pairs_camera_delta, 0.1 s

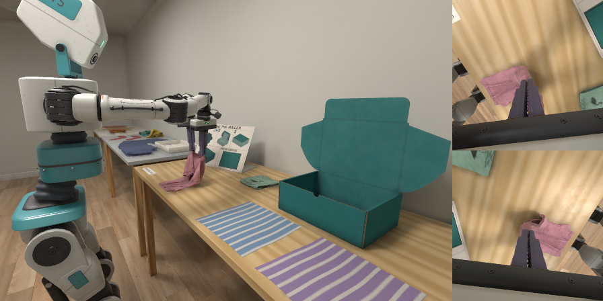R -116 9 1141, -6 96 29, -70 17 -69, 3. L -183 -10 1241, 6 99 11, 93 -10 36, 3. Base. Camera 405, 0 -98 -20

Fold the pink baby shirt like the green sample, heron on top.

R: position x=-11 y=+2 z=-8 rotation rx=-0.1 ry=-0.1 rz=+0.2 grip=-3 | L: position x=-11 y=+1 z=-8 rotation rx=-0.1 ry=+0.0 rz=+0.1 grip=-3 | base forward=+10 left=+0 turn_left=+0.0
